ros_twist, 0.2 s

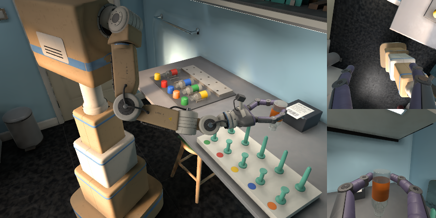R 165 -798 234, 70 -70 18, -71 -71 -1, 35, tips 0 -26 145, 0 26 146. L 273 217 199, 0 0 -100, 0 -100 0, 126, tips 0 75 146, 0 -74 147. Base. Camera -543 -888 671, 64 52 -57, 61 -79 -4

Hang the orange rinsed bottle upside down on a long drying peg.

right_twist: {linear: {x: -0.006, y: -0.013, z: -0.008}, angular: {x: 0.01, y: -0.01, z: 0.00}}
right_gripper: {position: 0.021}
right_thumb: {thumb_x: 0.000, thumb_y: 0.000, thumb_z: 0.000}
right_index: {index_x: 0.000, index_y: 0.000, index_z: 0.000}
left_twist: {linear: {x: -0.006, y: -0.012, z: 0.004}, angular: {x: 0.02, y: -0.01, z: 0.00}}
left_gripper: {position: 0.126}
left_thumb: {thumb_x: 0.000, thumb_y: 0.000, thumb_z: 0.000}
left_index: {index_x: 0.000, index_y: 0.000, index_z: 0.000}
cmd_vel: {linear: {x: -0.100, y: -0.161}, angular: {z: -0.01}}
